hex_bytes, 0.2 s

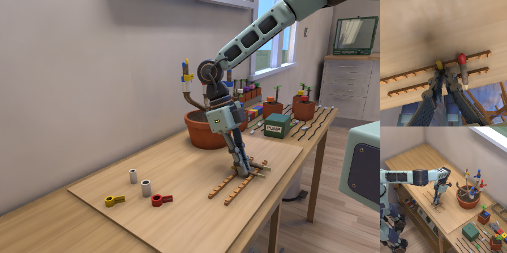R 137 340 604, 30 93 -23, 61 -1 79, 9. Camera 376, -1 33 94, 100 4 0

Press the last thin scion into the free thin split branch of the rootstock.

800800800800800800FF8
